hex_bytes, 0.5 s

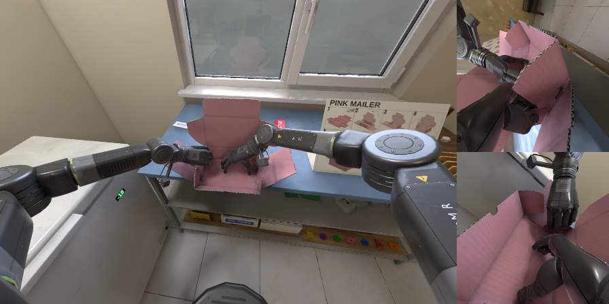R 32 528 433, 0 100 1, -99 -1 15, 88, tips 14 -4 124, 20 97 126, 4 100 124, -13 99 122, -28 99 105. L -109 506 471, 6 78 62, -99 0 10, 0, tips 13 -40 123, 20 -51 125, 2 -51 124, -13 -51 121, -28 -50 109. Base. Head 6 38. Camera 544, -1 69 72, 100 1 0

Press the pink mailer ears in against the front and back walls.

7FF7FE7C68008008002328018448097F87D88067FE7E38068007CC8008067D981380D80880F800800800FFF80E7FE7F38008008008008008008008008007EF7FD80A800800800800800
